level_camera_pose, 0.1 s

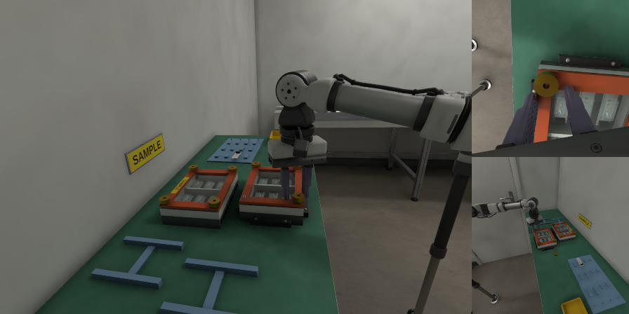R 115 281 486, 1 100 -1, -100 1 -9, 33. Base. Camera 346, -2 36 93, 100 6 0
R529570372501600499400501491033 B500500500

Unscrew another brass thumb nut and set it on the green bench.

R529570366501600499400501491033
